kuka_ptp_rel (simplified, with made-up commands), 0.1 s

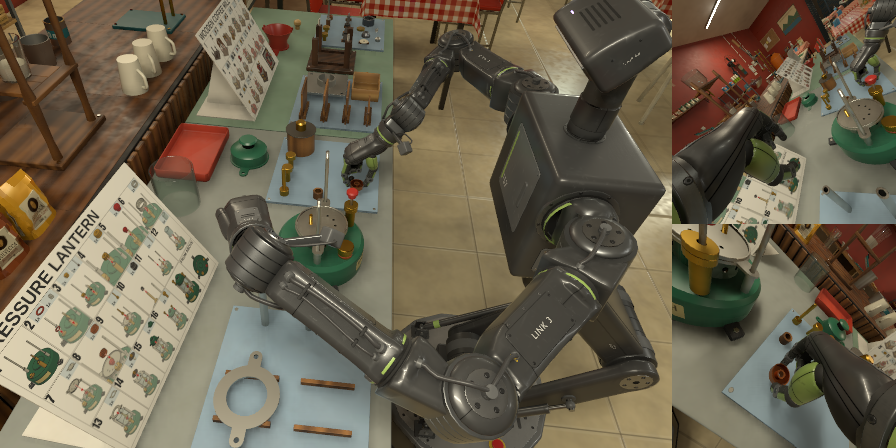R joints 83 69 -99 136 42 -65 70, 400 -216 48, 0 1 -100, 99 15 0, 17, tips 15 25 124, 15 69 125, 6 44 64, -10 42 58, -22 41 52. L joints 84 52 -66 80 123 -63 -45, 563 190 244, 14 -36 -92, -36 85 -38, 24, tips 15 -20 124, 15 -74 125, 7 -44 74, -10 -40 66, -22 -39 60. Torso joints 341. Base. Camera 408 705 808, 3 -71 -71, -99 -9 5

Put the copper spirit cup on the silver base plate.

R: PTP_REL {A1 2.16, A2 0.35, A3 1.80, A4 0.60, A5 3.83, A6 -1.67, A7 -1.39}
R: GRIP(1.4)
L: GRIP(23.4)
